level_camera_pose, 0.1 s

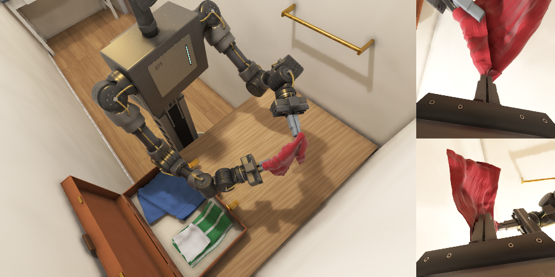R 142 797 330, 94 -27 22, -23 -3 97, 2. L 201 675 377, 11 18 -98, 98 16 14, 2. Base. Camera 1927, -12 87 48, 99 14 0
R536699333594473522477497597002 L550669344511518402598516514002 B500500500

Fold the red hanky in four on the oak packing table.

R534700331597485518482498598000 L551671344515521403596522519002
